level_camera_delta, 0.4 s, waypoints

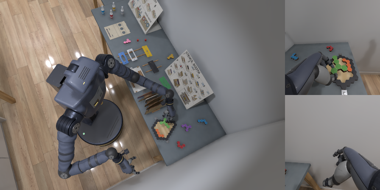R 81 1350 -24, 65 75 13, 26 -6 -96, 58, tips 15 -4 124, 15 96 126, 6 43 74, -10 40 66, -21 39 59. L 313 1445 324, -36 86 -37, -71 0 70, 9, tips 15 -31 124, 16 -65 125, 7 -45 63, -10 -42 56, -22 -42 51. Base. Camera 2351, 8 94 34, 100 -9 0

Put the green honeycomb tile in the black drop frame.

R500500500500500500501t500500500i500501499m500500500l500500499 L482556477500532500491t501491498i501508497m500500500r500500500l500500500 B500500500
